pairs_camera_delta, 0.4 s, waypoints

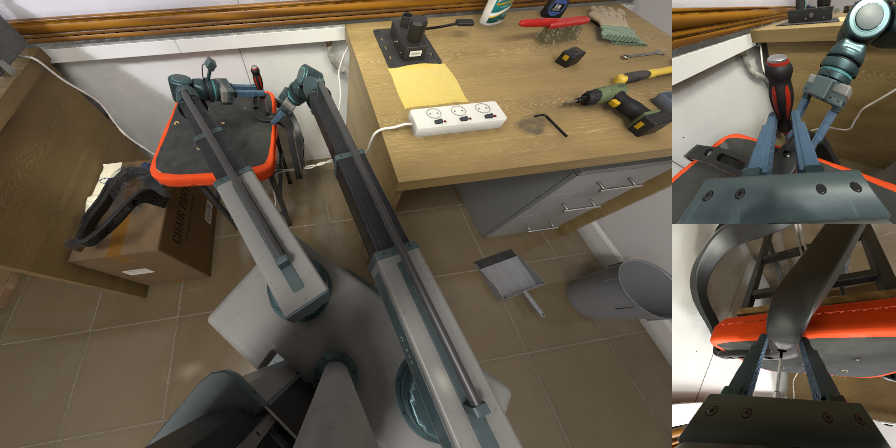R -233 -422 907, -64 15 76, -27 88 -40, 47. L -272 -475 821, 82 -28 50, 50 77 -39, 20. Camera 1211, 0 -45 -89

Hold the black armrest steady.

R: position x=+1 y=-1 z=+1 rotation rx=-0.2 ry=+0.3 rz=+1.0 grip=-9 | L: position x=+3 y=+1 z=+0 rotation rx=-0.2 ry=-21.1 rz=-40.8 grip=-20
